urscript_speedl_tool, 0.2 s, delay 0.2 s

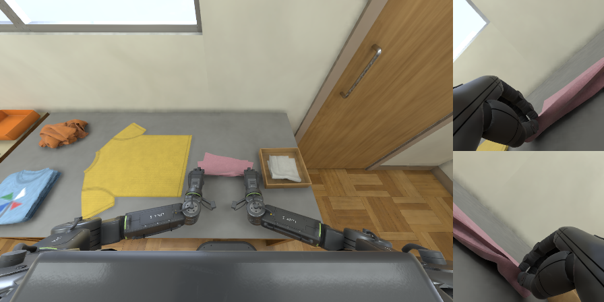R 93 641 317, 0 79 61, 0 -61 79, 0, tips 13 37 102, 18 49 105, 4 48 104, -11 45 102, -24 47 92. L -114 640 318, 0 79 62, 0 62 -79, 0, tips 13 -39 102, 17 -50 105, 4 -49 104, -11 -47 102, -23 -48 92. Base. Head 0 54. Camera 1445, 0 81 58, 100 0 0

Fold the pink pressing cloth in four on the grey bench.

speedl(in_tool([0.000, 0.000, 0.000, 0.00, 0.00, 0.00]), a=5) # right
rq_move(218) # right
set_thumb([0.000, 0.000, 0.000]) # right
set_index([-0.001, 0.005, 0.000]) # right
set_middle([0.000, 0.006, 0.000]) # right
set_ring([0.000, 0.005, 0.000]) # right
set_little([0.000, 0.007, 0.000]) # right
speedl(in_tool([0.000, 0.000, 0.000, 0.00, 0.00, 0.00]), a=5) # left
rq_move(212) # left
set_thumb([0.003, 0.005, 0.001]) # left
set_index([0.000, -0.005, 0.002]) # left
set_middle([0.000, -0.010, 0.004]) # left
set_ring([0.000, -0.013, 0.000]) # left
set_little([0.000, -0.005, 0.000]) # left
set_base([0.000, 0.000, 0.00])
set_head([0.00, 0.00])
